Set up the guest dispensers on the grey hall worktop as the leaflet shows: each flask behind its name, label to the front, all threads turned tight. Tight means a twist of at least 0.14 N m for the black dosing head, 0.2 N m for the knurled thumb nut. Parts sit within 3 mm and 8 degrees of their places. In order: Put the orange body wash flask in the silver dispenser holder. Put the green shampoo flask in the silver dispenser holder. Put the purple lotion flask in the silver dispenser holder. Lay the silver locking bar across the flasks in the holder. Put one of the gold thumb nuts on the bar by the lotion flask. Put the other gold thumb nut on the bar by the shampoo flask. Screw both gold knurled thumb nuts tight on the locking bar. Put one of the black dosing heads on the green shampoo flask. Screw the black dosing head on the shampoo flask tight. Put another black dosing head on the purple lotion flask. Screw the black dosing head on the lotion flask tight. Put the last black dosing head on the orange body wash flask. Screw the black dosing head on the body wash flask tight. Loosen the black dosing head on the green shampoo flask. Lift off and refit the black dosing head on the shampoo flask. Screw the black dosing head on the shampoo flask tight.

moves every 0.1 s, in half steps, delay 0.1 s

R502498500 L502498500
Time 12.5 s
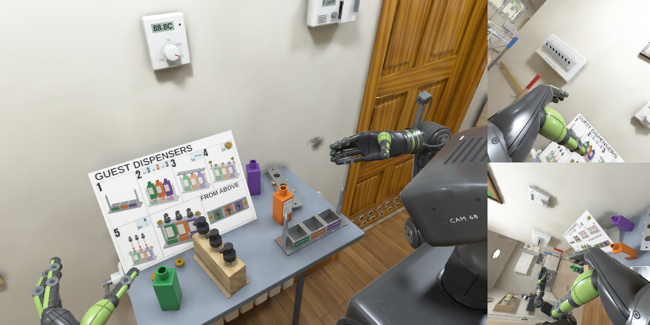C535 R560597393433488426426523563096t515488623i521606624m504606625r487607622l472604602e622671396 L434602322498499600597524502096t515512623i521394624m504394625r487393622l472396602e481681259

R502492500 L502492500
R502480500e500480502 L502478500e498480500
R500464500e500466498 L500464500e502464500
R502456500e500458498 L500456500e504456500
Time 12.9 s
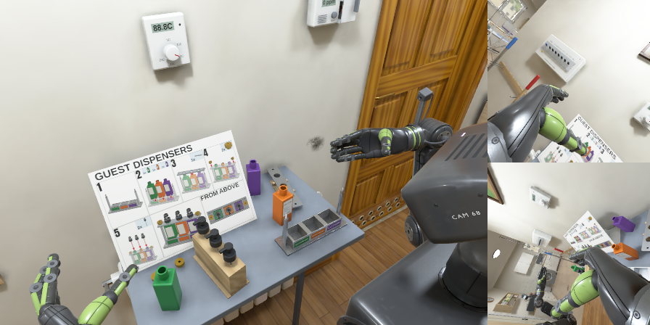C535 R560592393433488426426523563096t515488623i521606624m504606625r487607622l472604602e622667397 L434597322498499600597524502096t515512623i521394624m504394625r487393622l472396602e480676259

R502460500e500462496 L502460500e506460501
R502472498e501472494 L502470500e506472501
R502488498 L502486498
hold
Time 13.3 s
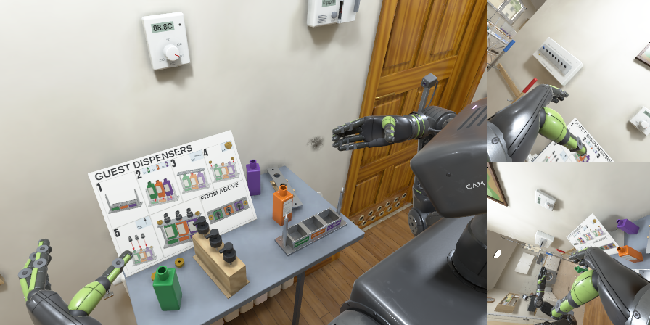C535 R560586393433488426426523563096t515488623i521606624m504606625r487607622l472604602e622661396 L434591322498499600597524502096t515512623i521394624m504394625r487393622l472396602e482670259

hold
hold
hold
B500502499
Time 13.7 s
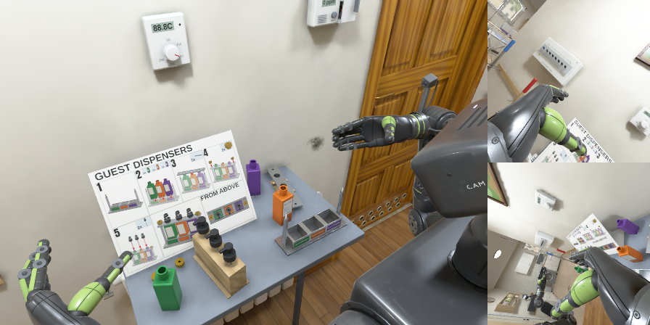C535 R560586393433488426426523563096t515488623i521606624m504606625r487607622l472604602e622661396 L434591322498499600597524502096t515512623i521394624m504394625r487393622l472396602e481670259

B503510495
B508523489
B511534484
B512536484
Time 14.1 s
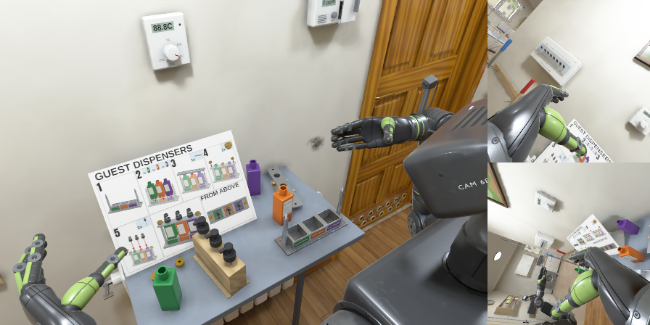C535 R555586392431487429428523565096t515488623i521606624m504606625r487607622l472604602e616661393 L428590324501499600597525500096t515512623i521394624m504394625r487393622l472396602e471670259

B510529488
R506498503 B505515494
hold
hold
